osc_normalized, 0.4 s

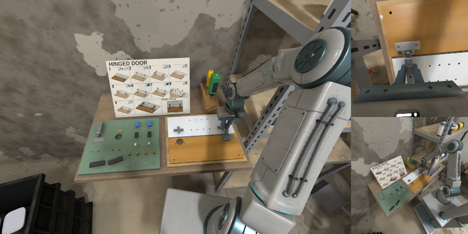R 505 -8 48, -1 0 -100, -23 97 0, 19. Base. Camera -1 162 687, 63 10 -77, 16 -99 0

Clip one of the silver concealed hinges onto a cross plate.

[-0.001, -0.001, -0.086, 0.000, 0.000, 0.000, 1.00, 0.000, 0.000, 0.000]
